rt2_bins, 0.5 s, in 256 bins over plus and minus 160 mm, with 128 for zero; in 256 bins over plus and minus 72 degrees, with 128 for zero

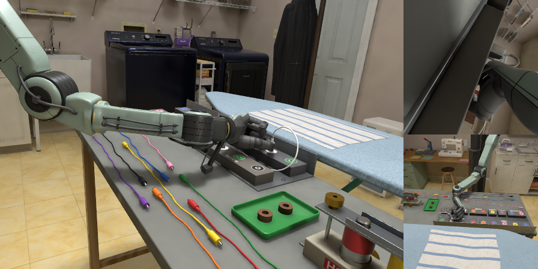R 363 -729 53, 26 -93 -26, 96 26 3, 0, tips 20 43 129, 25 67 133, 8 54 75, -13 51 68. Base. Camera -463 -716 329, 93 22 -31, 25 -97 6

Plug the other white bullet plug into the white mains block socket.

0 126 133 130 128 128 128 242 128 120 129 128 137 128 128 128 130 128 128 130 128 128 128
